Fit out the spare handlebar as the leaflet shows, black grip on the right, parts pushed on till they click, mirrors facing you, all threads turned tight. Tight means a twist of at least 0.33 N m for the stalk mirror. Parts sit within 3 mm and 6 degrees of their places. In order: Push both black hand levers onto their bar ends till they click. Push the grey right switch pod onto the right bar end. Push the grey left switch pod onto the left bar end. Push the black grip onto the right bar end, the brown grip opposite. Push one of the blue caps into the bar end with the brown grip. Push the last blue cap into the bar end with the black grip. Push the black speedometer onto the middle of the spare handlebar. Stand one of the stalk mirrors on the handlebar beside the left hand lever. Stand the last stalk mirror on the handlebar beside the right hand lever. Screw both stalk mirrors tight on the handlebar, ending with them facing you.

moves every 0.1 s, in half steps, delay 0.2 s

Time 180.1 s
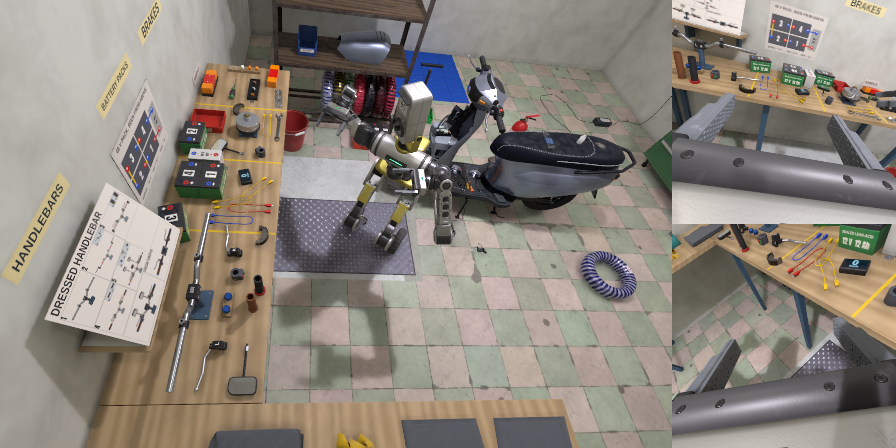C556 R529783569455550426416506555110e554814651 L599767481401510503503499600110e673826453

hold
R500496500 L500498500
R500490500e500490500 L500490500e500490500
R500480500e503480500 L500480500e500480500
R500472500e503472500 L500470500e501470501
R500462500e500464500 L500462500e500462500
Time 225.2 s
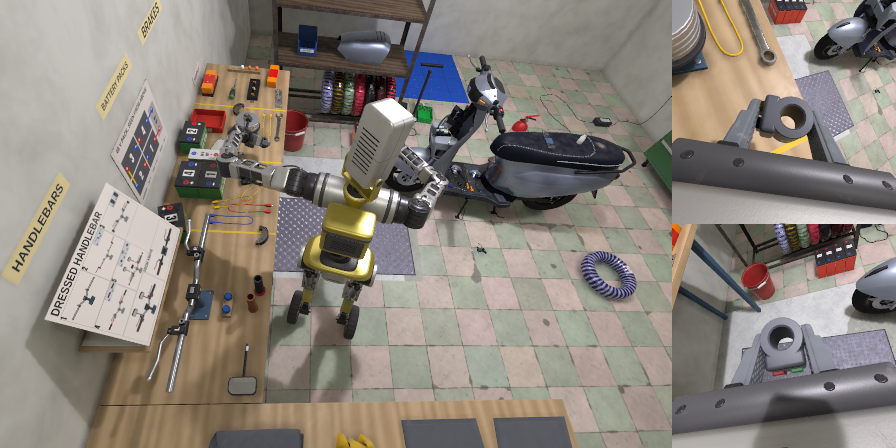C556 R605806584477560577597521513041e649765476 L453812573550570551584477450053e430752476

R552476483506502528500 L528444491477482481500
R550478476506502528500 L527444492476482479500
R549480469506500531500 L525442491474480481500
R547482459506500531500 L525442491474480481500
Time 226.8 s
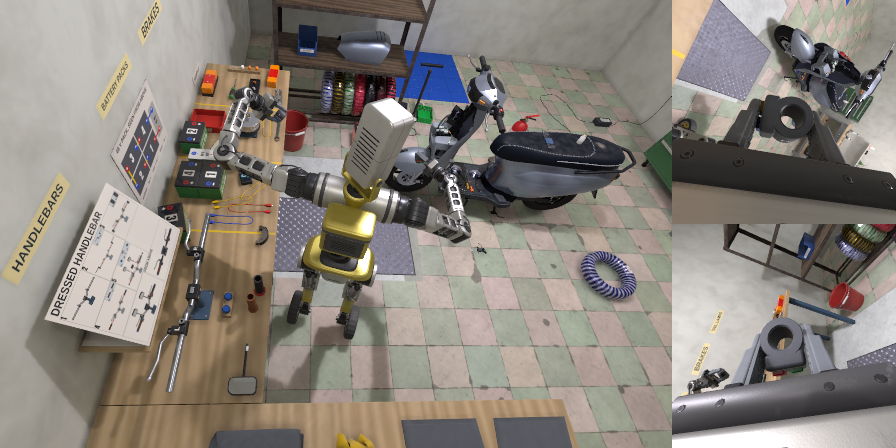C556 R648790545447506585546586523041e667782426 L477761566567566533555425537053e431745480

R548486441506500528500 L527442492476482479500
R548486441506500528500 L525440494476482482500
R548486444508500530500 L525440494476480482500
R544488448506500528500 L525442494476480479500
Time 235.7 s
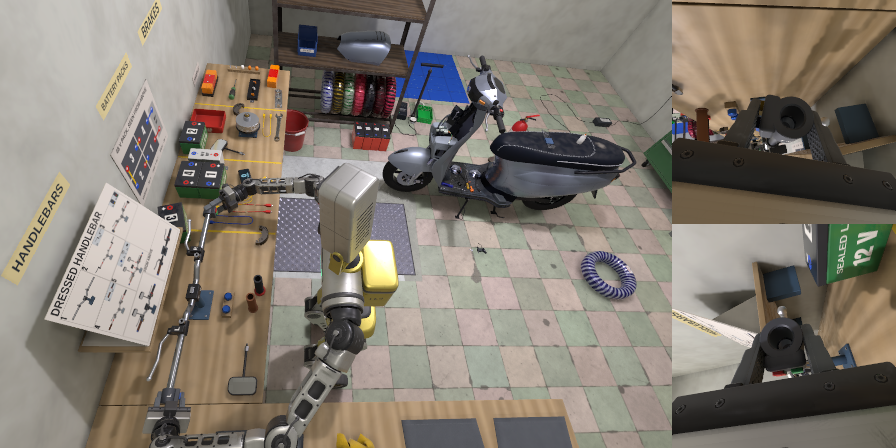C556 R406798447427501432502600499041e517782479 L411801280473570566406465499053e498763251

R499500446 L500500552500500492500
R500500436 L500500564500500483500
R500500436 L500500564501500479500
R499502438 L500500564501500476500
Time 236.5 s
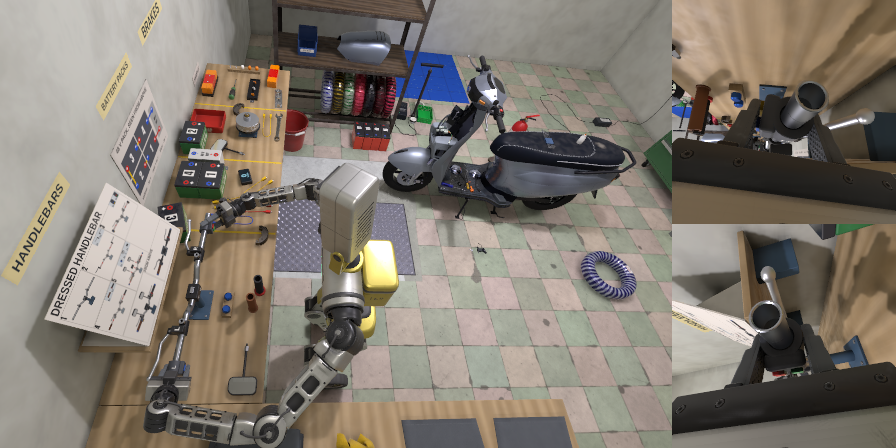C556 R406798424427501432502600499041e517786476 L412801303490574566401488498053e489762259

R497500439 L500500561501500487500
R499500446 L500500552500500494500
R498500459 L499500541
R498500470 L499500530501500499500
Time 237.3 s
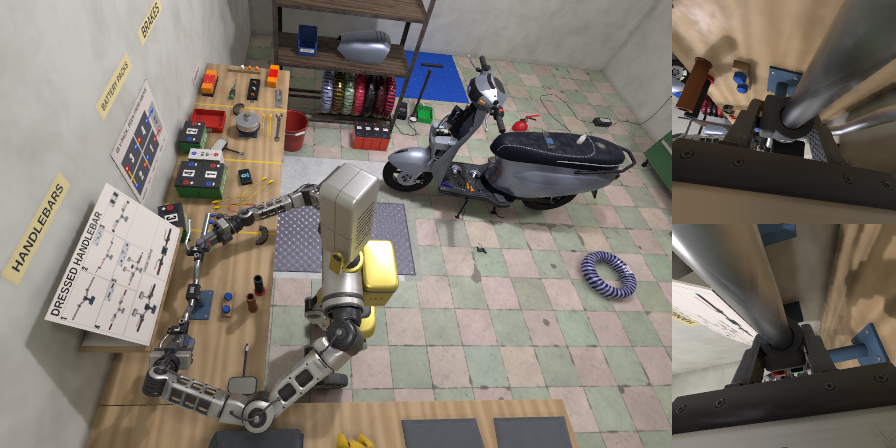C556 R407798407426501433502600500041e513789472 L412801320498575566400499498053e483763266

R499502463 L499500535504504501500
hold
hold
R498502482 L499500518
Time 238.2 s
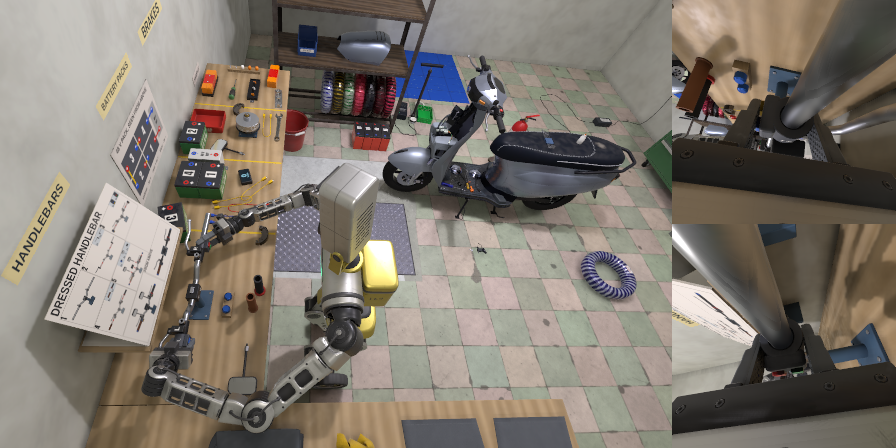C556 R407798407426501433502600500041e513789472 L412801320499575567400499499053e482763266

L501500499
R504500504 L501494496
R516500518 L500476477
R532500530500498500500 L501456459500502503500
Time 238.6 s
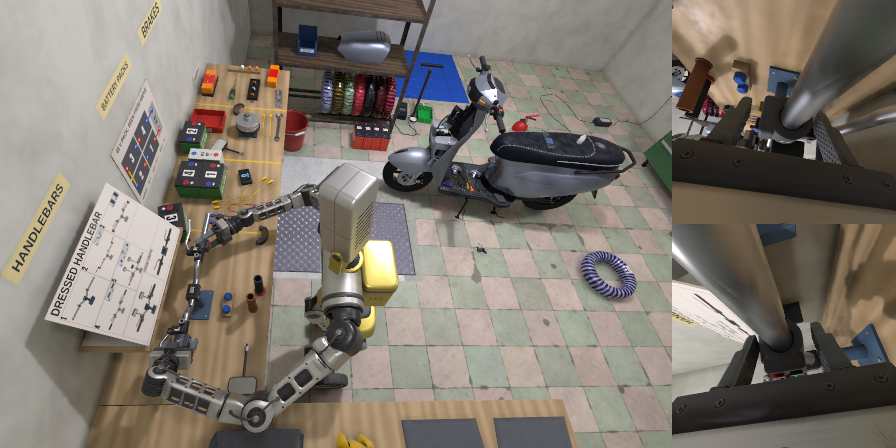C556 R406798407426501432502600500061e513789472 L412801320499575567400499499073e483763266

R542498537 L509452464502508510500
R545498540502496504500 L519460483502518518500
R540500533503488511500 L523476500500524523500
R537504525505482515500 L523488514501526525497
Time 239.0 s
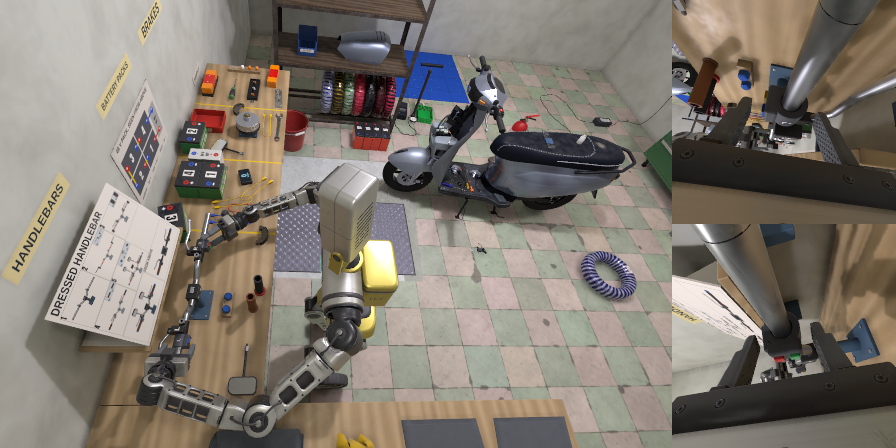C556 R414798414427501432502600500061e522787477 L413792314497574567400494503073e485759261

R533504518505480518500 L523494519502526527497
R530504515505480518500 L524494518502526527500
R529504514505482518500 L524494518502526527500
R527504515506482517500 L524494518502526527500
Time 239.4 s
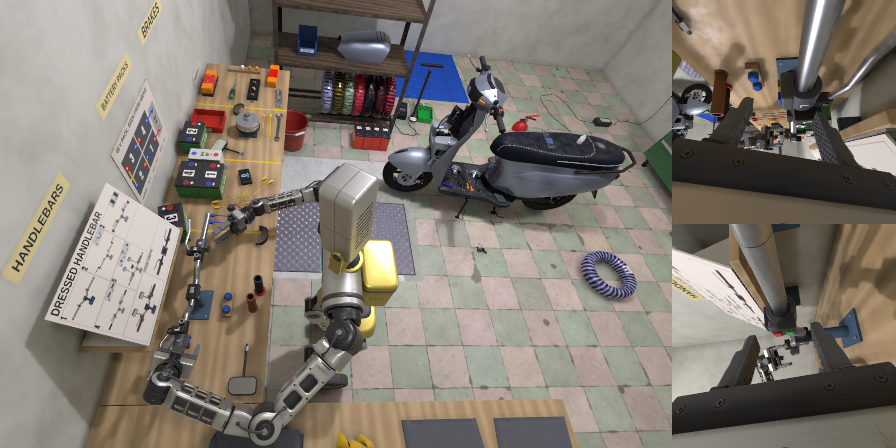C556 R422798419437496423489599503061e526788476 L418790316496573568406474522070e489761258

R527504515506480517500 L524496518502526527500
R527504515506480520500 L524500518501526528500
R530506512506480520500 L523504517499524527500
R530506512506482517503 L522504518499524527500
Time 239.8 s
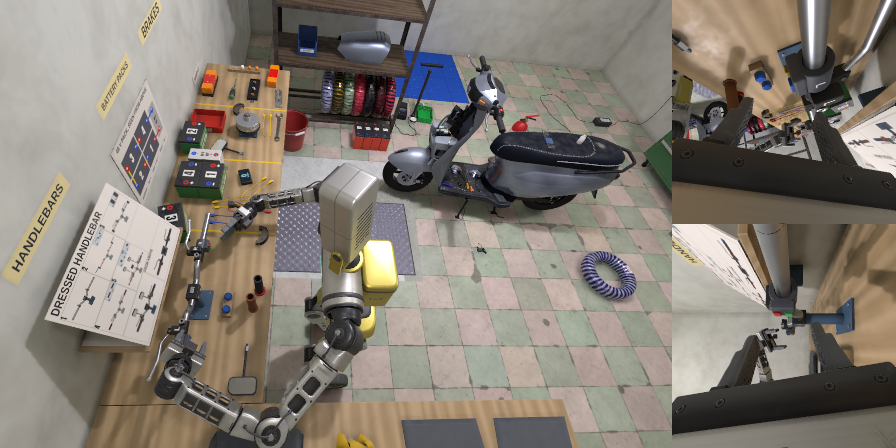C556 R428799423450491414475597505061e526789476 L424789320495571570420455540070e493762255

R527506509506482517500 L522506518499526527500
R527506507507482518500 L523510517501526528500
R527506504510482518500 L523512517501524528500
R527508501510482518500 L522514515498524528500
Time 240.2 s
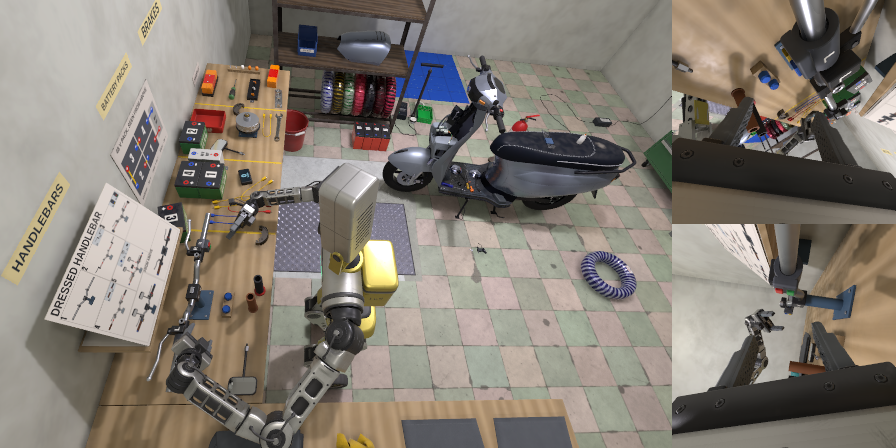C556 R434801425464489407461592505064e524788476 L429790324493571570440441554070e496764253

R525508497510484518500 L520516514498524528500
R525508494510484518500 L520518517498522528500
R525508491512486520500 L520518517498522528500
R524510490513486521500 L522518515498524528497
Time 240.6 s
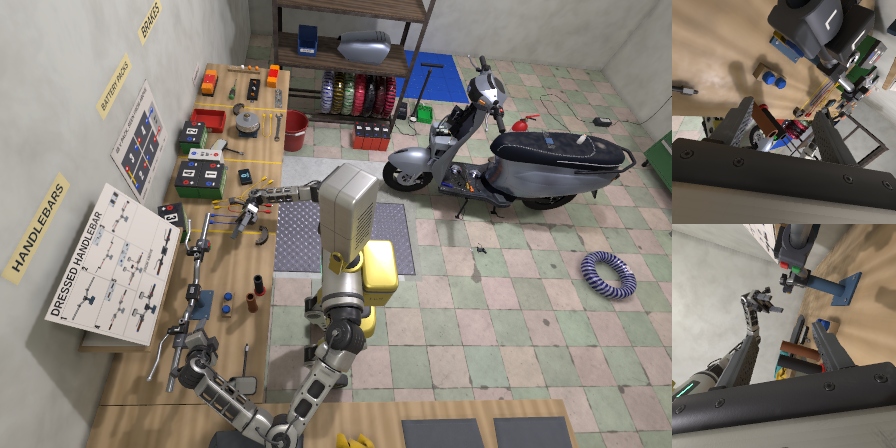C556 R440802425477493403448585506064e523788476 L434793328491570571465431563070e500767251

R522510485515486520500 L522518515499524530500
R521510481513488518500 L520520514498524531500
R521512478515488520500 L520518517496522530500
R521512476515490520500 L520518517498522528500
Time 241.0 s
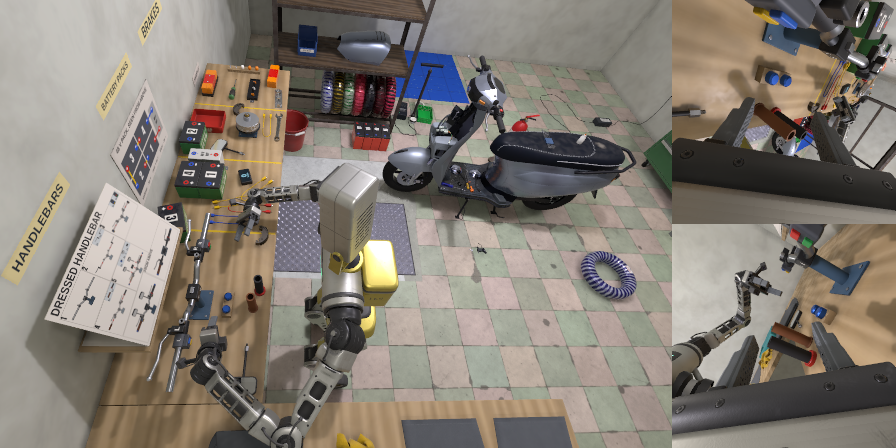C556 R445804422488500401435575508064e522787477 L438797331488568572494427568067e504769250

R519510474515490520500 L522518515498524528500
R518512473515490520500 L522518515498524528500
R518512473515490520500 L520518517498524528500
R518512473516492521500 L520518517498524528500
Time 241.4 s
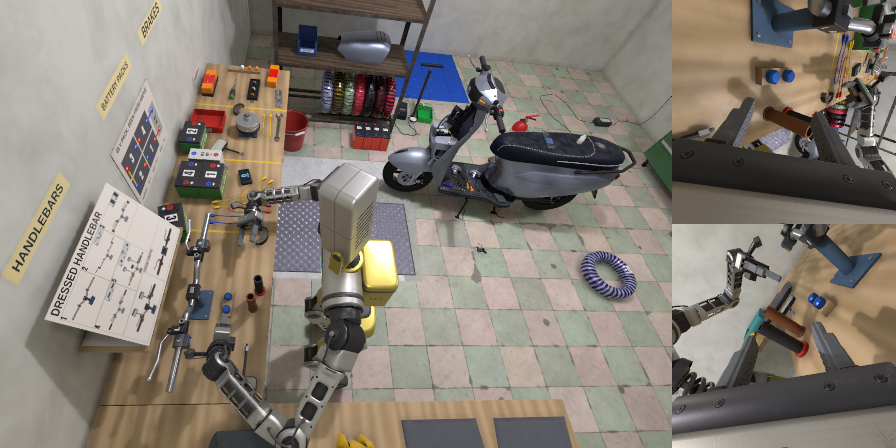C556 R450807417495510401423564510064e523787477 L443801335485567573523431568067e507771249

R516512474517492519500 L522518515498522528500
R516512474516490518500 L522518515498522528500
R516512474515490520500 L522518515498524528500
R516512474515492520500 L522518515499524530500
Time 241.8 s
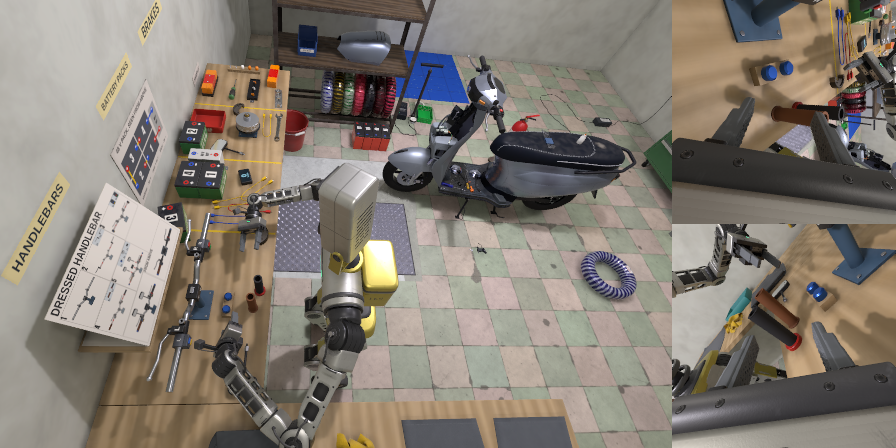C556 R454810411500522402414550511064e524786478 L447805338484565574549440563067e510773249

R518512473516490521500 L522518515498522531500
R518512473516490521500 L520518517496522530500
R516512474515492520500 L520518517498524528500
R516512474515492520500 L523518517498524528500
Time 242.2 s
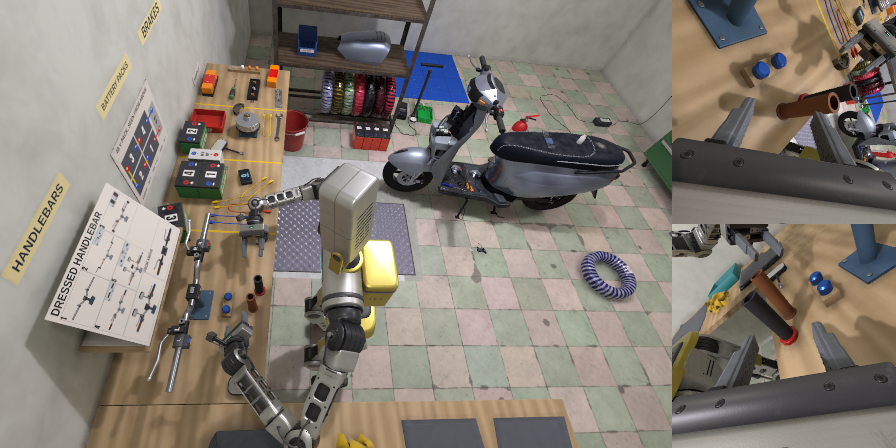C556 R457812405503533406407534509064e524785479 L452809342483562576572455553067e513775249

R516512474516490518500 L523518517498524528500
R516512474516490518500 L522518515498524528500
R514510474516490521500 L522518515498524528500
R514510474516490521503 L520518517499522530500
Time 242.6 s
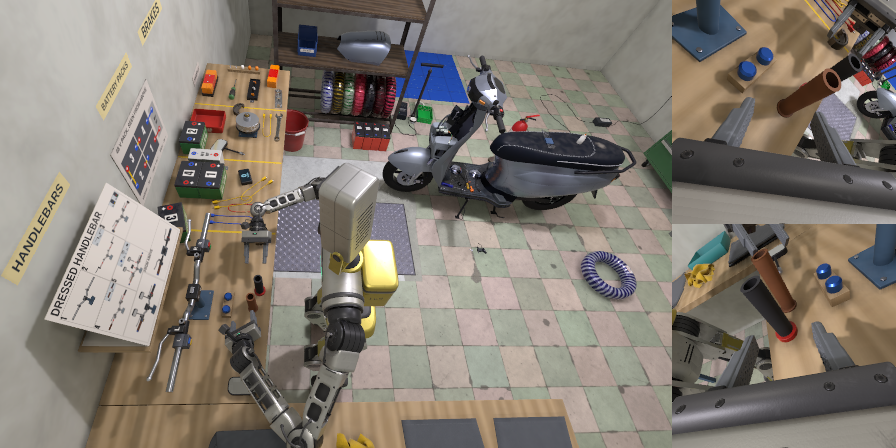C556 R461815399503545411402519506064e524785479 L457813345484560578588474539067e515777249

R515510476515492520500 L523518517498522528500
R515510476513492518500 L522516515496522527500
R508508486509494511500 L513510510498514517500
L503504503500504506500
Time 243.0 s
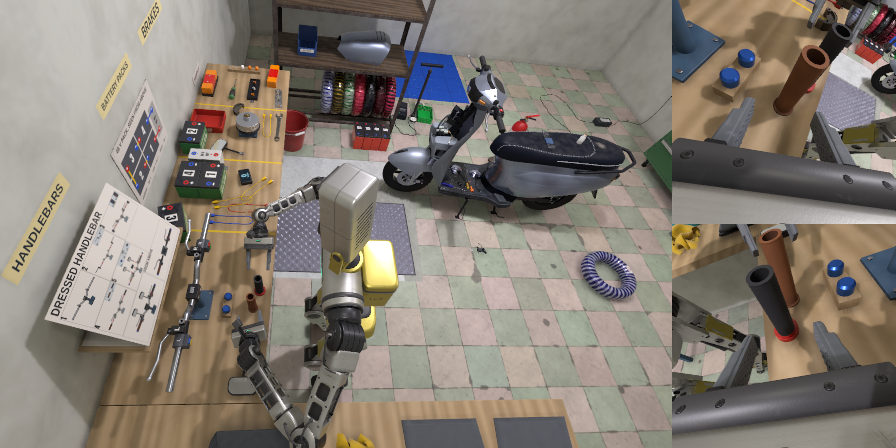C556 R464818393501555417400503501067e524784479 L462817349484558580597495523067e517779250

R500500500
hold
R501502496 L499502501
R501516479 L496516521
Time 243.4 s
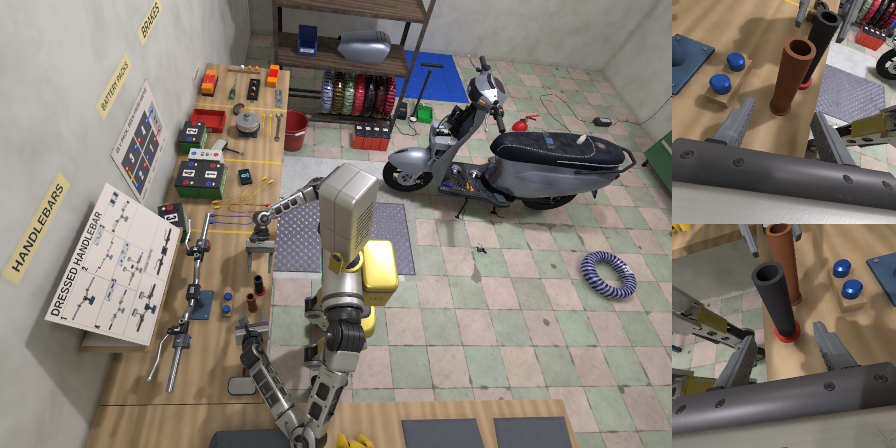C556 R465818392501557418400500499067e523784479 L463818350485557581598500519067e517780250

R502530460 L495530543
R502534455 L493534551
R502532455 L491532547
R502530458 L492530543
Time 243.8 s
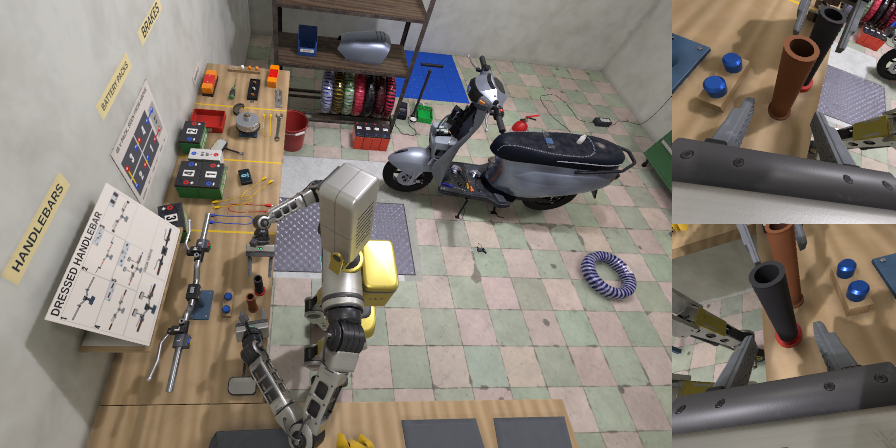C556 R465823386501557418400500499067e522789474 L462823356485557581598500519067e514786256

R501526465 L492526537
R501516479 L496516521
L499504507
R500500500
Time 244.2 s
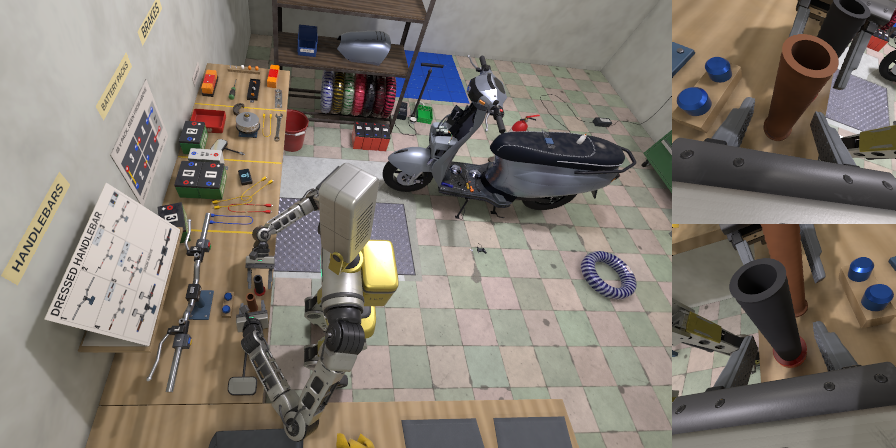C556 R466829378501557418400500498067e520794469 L460829365485557581598500519067e511791263

hold
R500500500500500500460 L500500500500500500460
R500500500500500500460 L500500500500500500460
R500500500500500500460 L500500500500500500460
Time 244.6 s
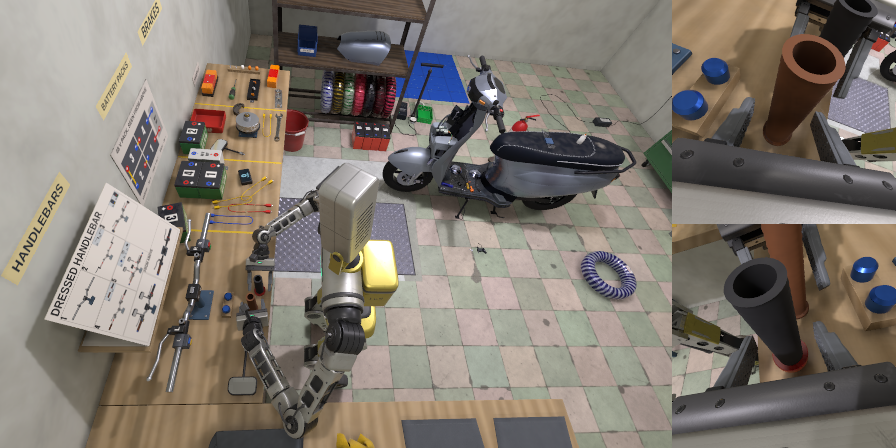C556 R466829377501557418400500499052e520794469 L460829365485557580598500519062e511791263

R500500500500500500490 L500500500500500500468
R500496500500500500490 L500496500
R500480500500500500490 L500480500
R499462501 L499462499
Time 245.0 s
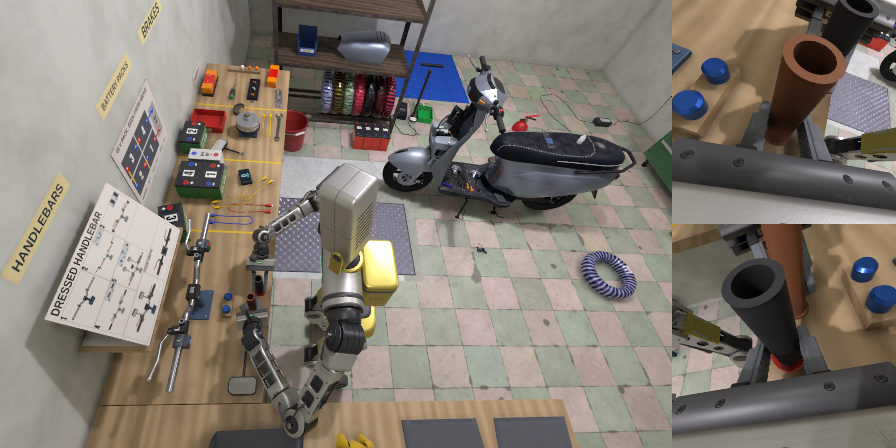C556 R466829377501557418400500499032e520794469 L460829365485557580598500519032e511791263

R500456500 L500456500
R500458500 L500458500
R500472500 L500474500
hold
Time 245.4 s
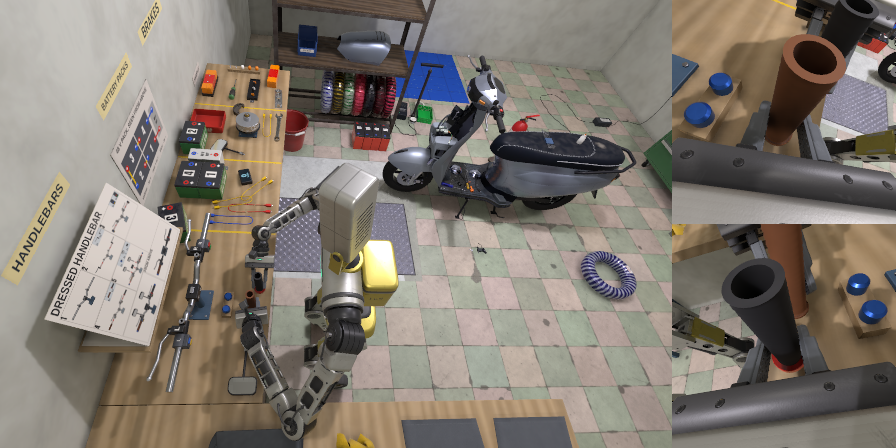C556 R466820377501557418400500499032e518792471 L460820365485557580598500519032e510789261

hold
L500500500
R499498504499502499500 L500498494501500499500
R492490523493512490500 L492488473508494494500
R484482543486520483500 L485478449517486488500
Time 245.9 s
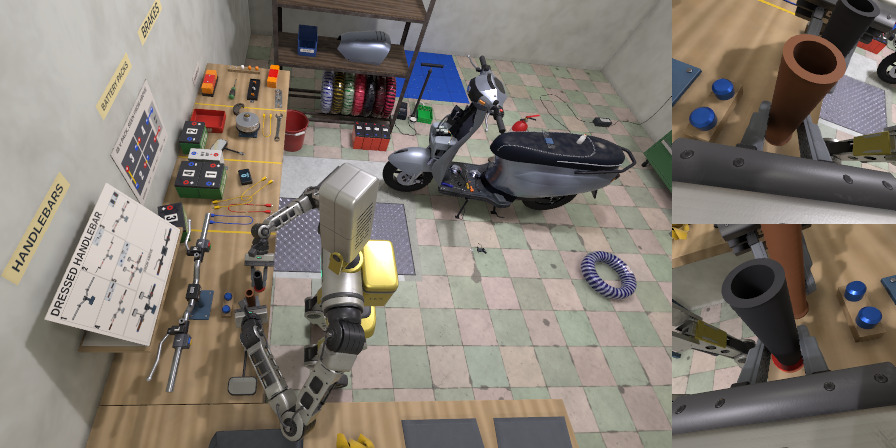C556 R466819378501557418400501499032e518791472 L460819365485557581598499519032e509788261

R481478551483524481500 L483474434521482487500
R480476553483524478500 L480472428524482487500
R480476553483524478500 L479472427524482487500
R480478553484524479500 L477472428522482485500
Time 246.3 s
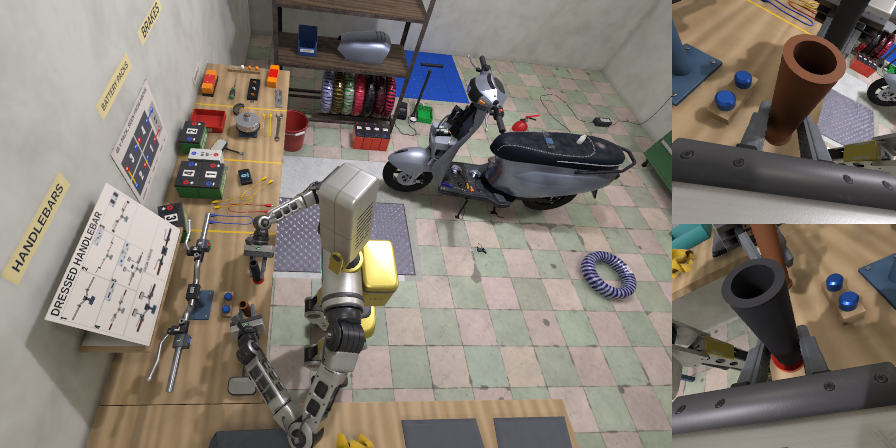C556 R462814388494547412402516515032e525787477 L457813351480546586595487530032e518782252

R478478554484524479500 L479470430522482485500
R478476554483524481500 L479470427522480485500
R480478556481524479500 L479470427524480487500
R481478554483524478500 L479472427525482485500
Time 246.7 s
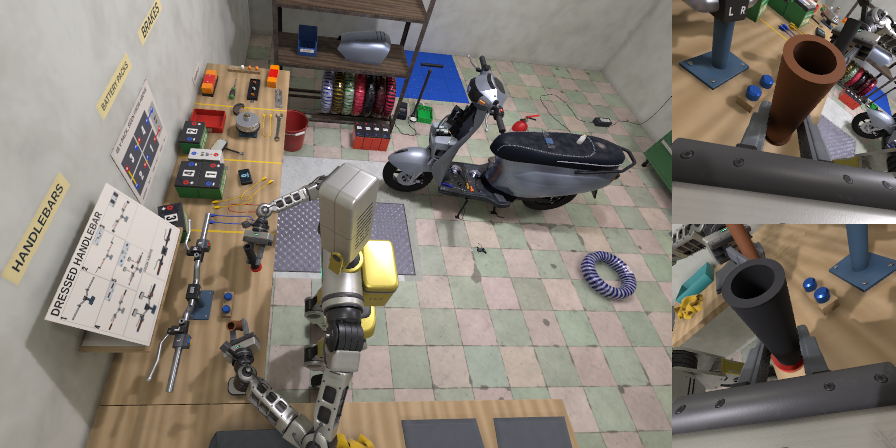C556 R457809400484537409411534529032e531782482 L452807335471534589587471539032e527777246

R480478553484524479500 L479472427524482484500
R478478554484524479500 L479470427522482485500
R480478556483524478500 L479470427522482485500
R478478554483524481500 L477472425522480485500
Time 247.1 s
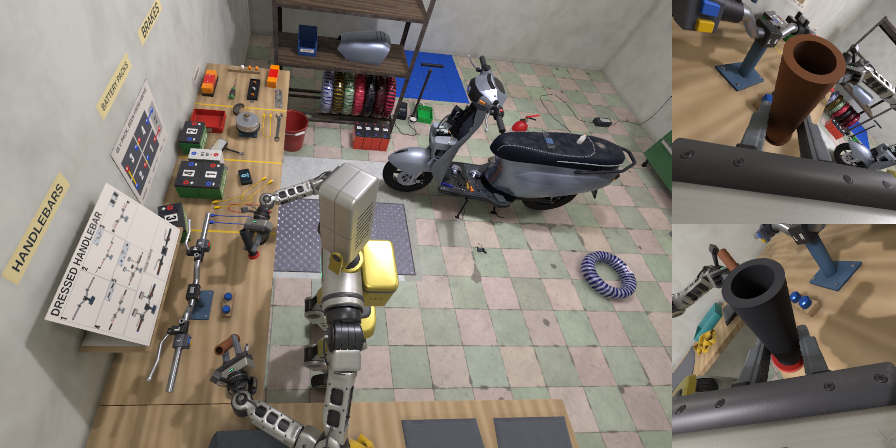C556 R453804412473529408424553539032e536778484 L447800318462522590577454544032e534774243

R477478556483524481500 L477472425524480487500
R479480557483524478500 L477472425525482485500
R480480556483524478500 L477472425524482484500
R480480556484524479500 L477474425522480485500e510482493
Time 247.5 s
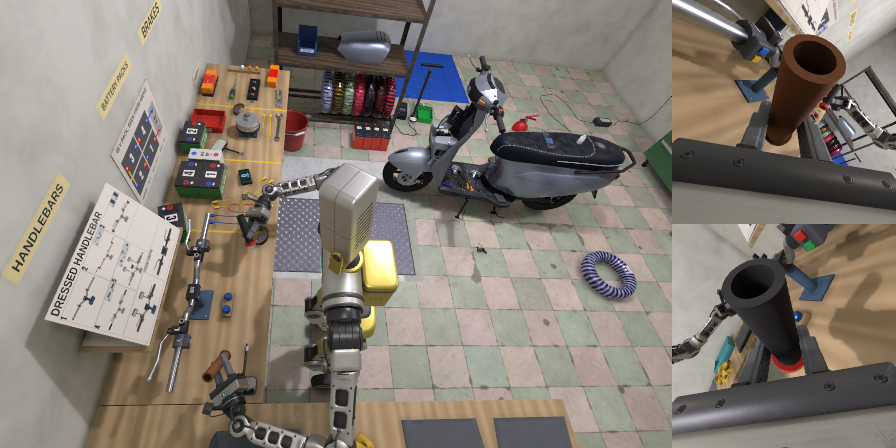C556 R448799425460522411442569543032e540775486 L442794302451511586564438545032e538772242

R479478557484524479500e514492503 L479474424522480485500
R479480557483524481500e511492503 L477474425522482485500
R477482556483524481500e509488505 L472480431524482487500
R474482556481524479500 L468486438524482487500
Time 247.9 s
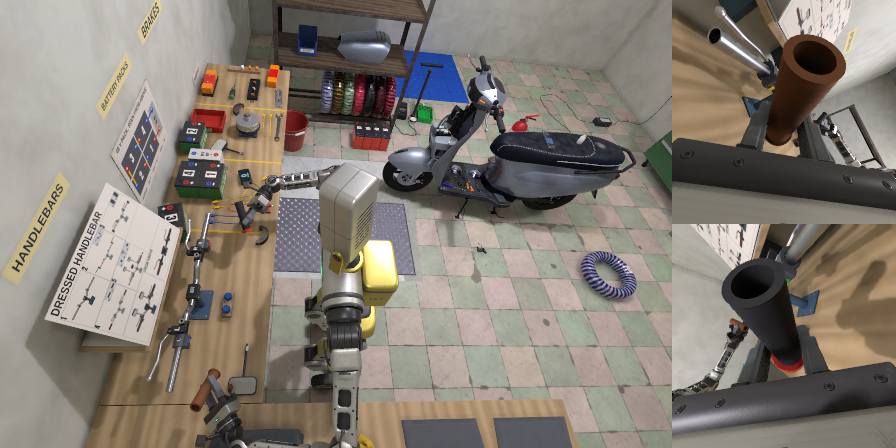C556 R443795438447518417463583542032e543772487 L437788285439503579550424541032e540768240

R469484553481524479500 L464496448525484485500
R461490552480524481500 L458504457525486485500
R451496548478522485500 L453514466527486487500
R441502544477522486500 L447520474527488487500
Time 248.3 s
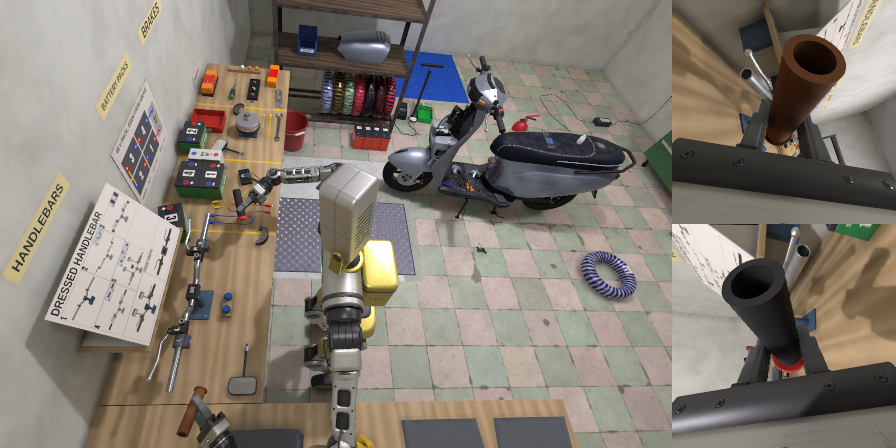C556 R436792450435516425484593534032e543770488 L429787273430495571537412530032e537771242

R427510538473522488500 L444526480528488485500
R416518533470522491500 L443530484528488485500
R407524527470520494500 L442532486527488487500
R406526518472518495500 L445530491525490488500
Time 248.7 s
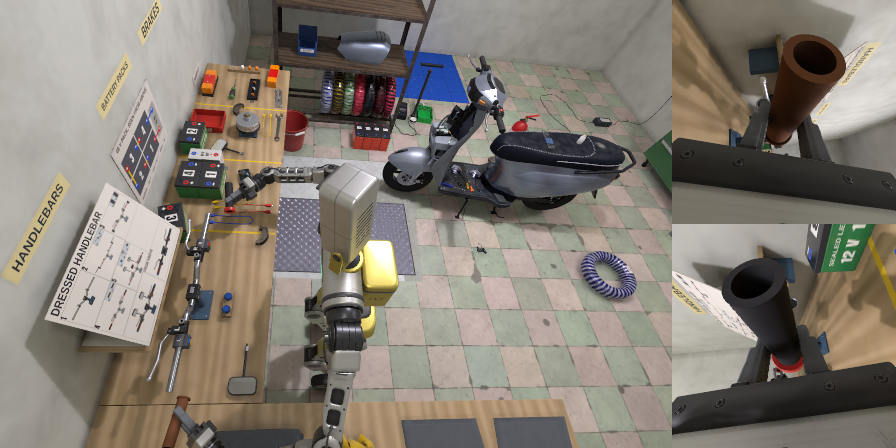C556 R421794458425508434497599516032e532776486 L417792268423489563525404513032e527780247

R432520493482512496500 L462522511518494490500
R464510474490508499500 L481510526510496496500
R487504479 L495502520
R497502492 L500500508
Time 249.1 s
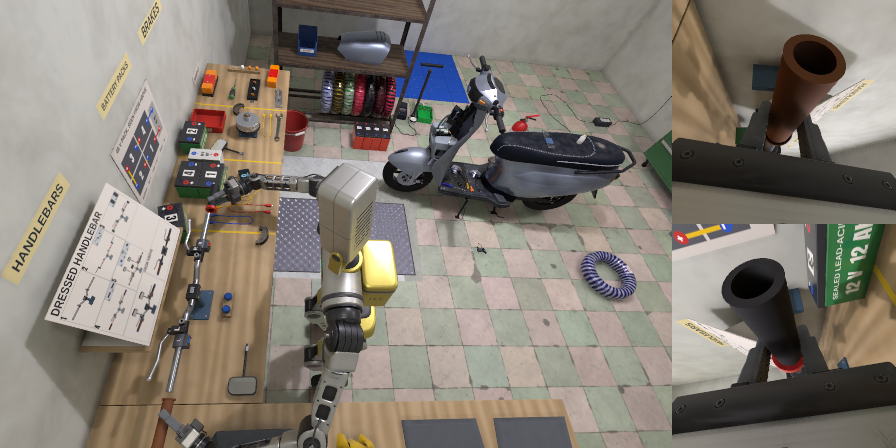C556 R406798458419500441500600500032e520784479 L408797270419485557518402500032e520785253

hold
hold
R501498496 L500500503
R503500491 L500500508499500499500
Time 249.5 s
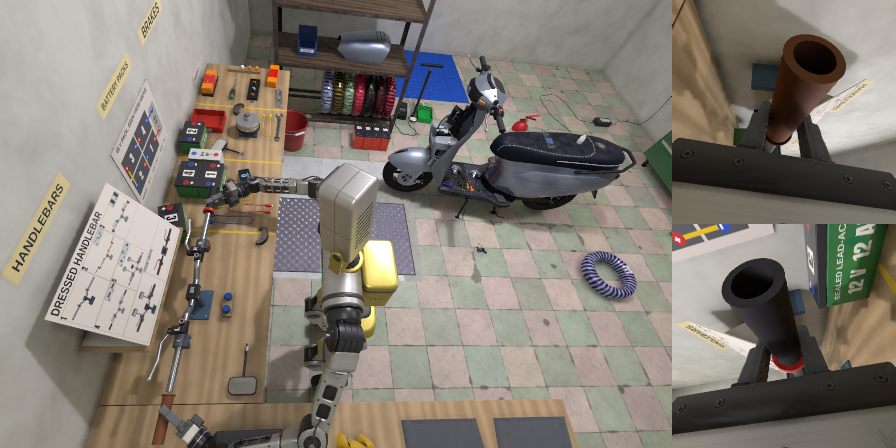C556 R405798457419500441500600500032e520784478 L408797271419485557518402500032e521785253

R502500483 L499500518
R501500476 L500500523
R500500483 L500500517
R500500494
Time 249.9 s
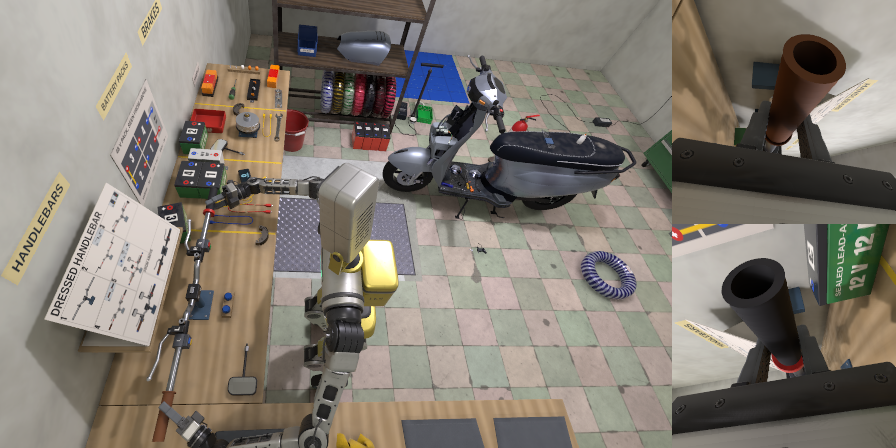C556 R406798453419500441500600500032e521785478 L408797274419486557517402501032e521785253

hold
hold
R500498477 L500500523
R500498453 L500500547
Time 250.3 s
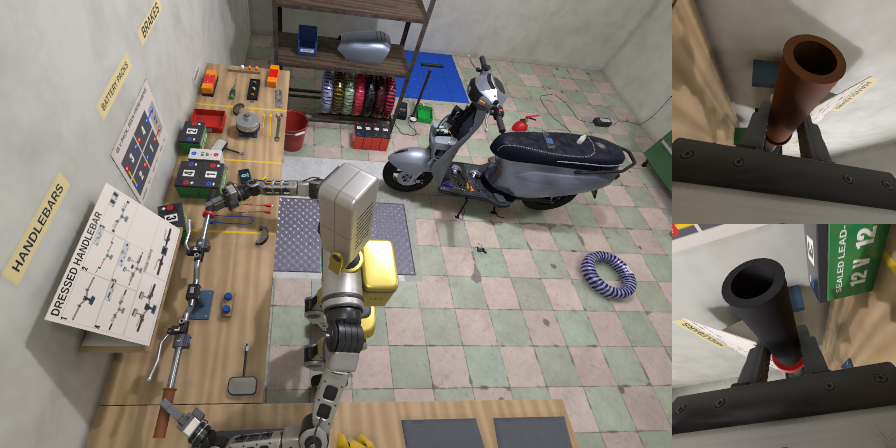C556 R406798453419500441500600500032e521785478 L408797275419486557517402501032e521786253

R503500445 L501500557
R503500445 L500498555
R502500443 L500498555
R500500445 L501498557
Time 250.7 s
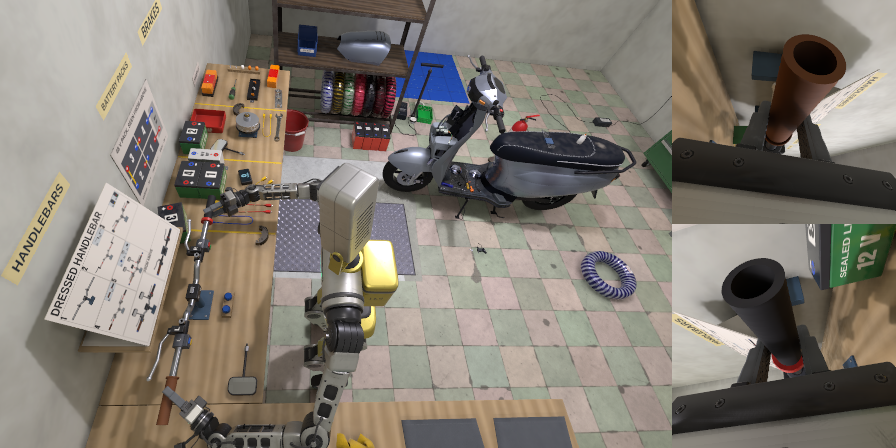C556 R406798442419500442500600500032e522787477 L408797286419486557517402501032e523788255

R500500445 L500498558
R502498446 L500498555
R502498455 L500498547
R502500463 L499498538
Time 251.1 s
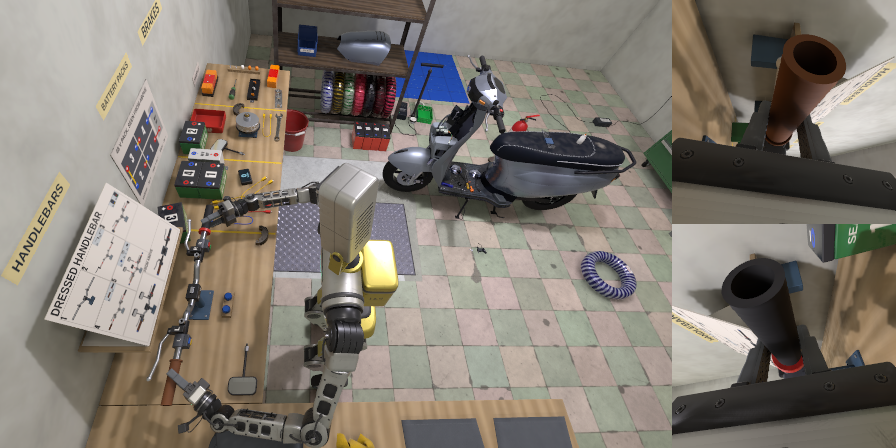C556 R406798429419500441500600500032e521789474 L408797298419486557517401500032e523792258

R501500473 L501498531
R501500484 L501498525
R500500492500498500500 L501500525500502500500
R500500494 L502498532
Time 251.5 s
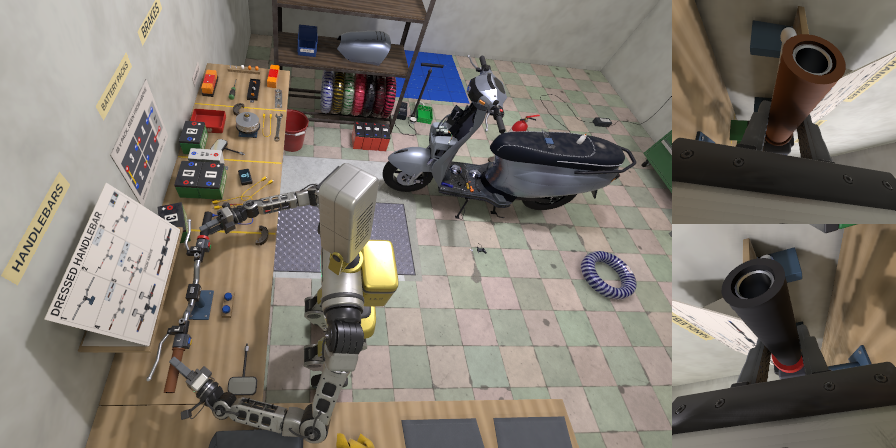C556 R406798423419500441500600500032e520790473 L407797304419486556517401501032e522794260

R501500493 L501498540
R500500492 L502498544499506501500
R500500492 L502498547
hold
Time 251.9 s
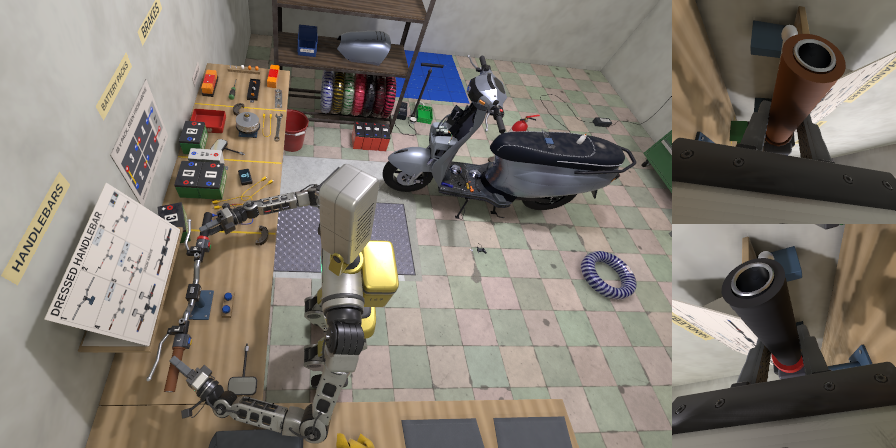C556 R406798423419500442500600500032e520790473 L408797305418486556517401501032e523794261

L501498548
hold
R501500493 L501498542
R500500497500498500500 L502498524500504500500
R500500500 L503498503
R500500503 L501498499
R502500504500500500520 L500498500501502501520
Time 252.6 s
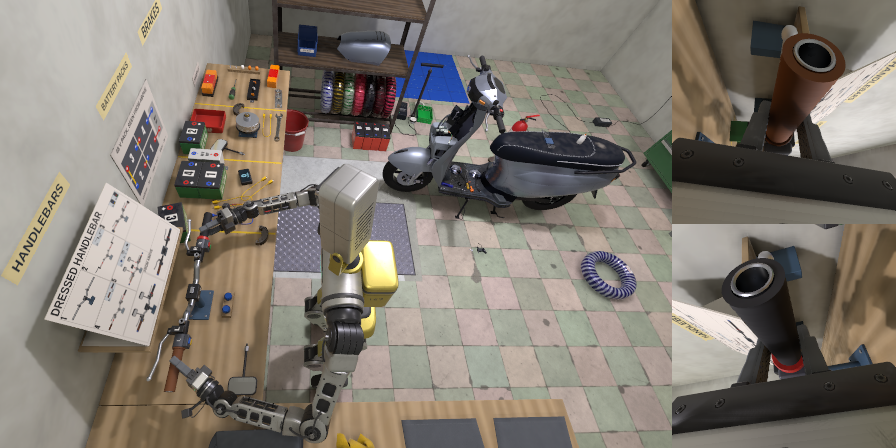C556 R406798423419500441500600500032e520790473 L408797305418486556517401501032e523794261

hold
R501500499 L501500499
R499500499
R503500503 L504504496
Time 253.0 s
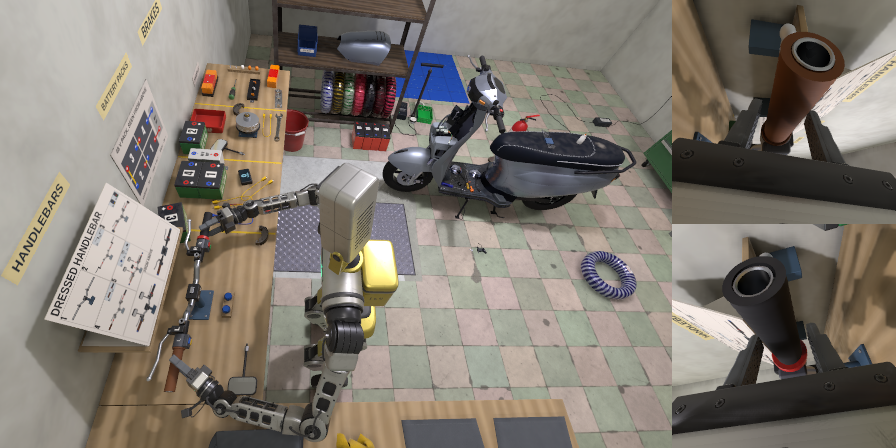C556 R406798423419500441500600500052e520790474 L408797305419485556518402500052e523794261

R523500519 L524506481
R545498534501500501500 L546508469497502500500
R553494531509498503500 L553512479490504504500
R546492522518494504503 L548516496482508507500
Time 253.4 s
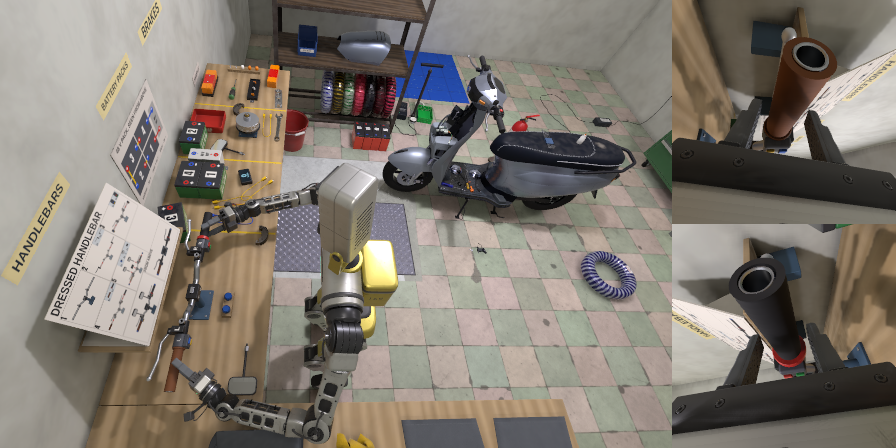C556 R411798427419500441500600500052e525789476 L413798301419486557517402501052e528793258

R530488506526492508500 L534516519475512512500
R517486494530490509500 L523514533472514515497
R513486490531490508500 L518514539471514513500
R513486490531490508500 L515514539471514513500
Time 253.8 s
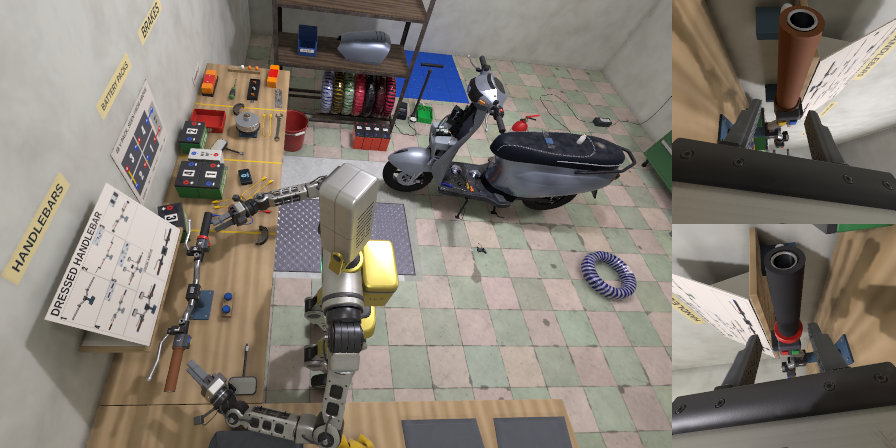C556 R418795429422507438494598518055e530782482 L421802304425490565526405516049e532791256

R511486488531488508500 L516516541471514513500
R510484490531490508504 L518516539471514513500
R510484490530490509500 L516516538471514513500
R511486488530490509500 L516516538469514512500
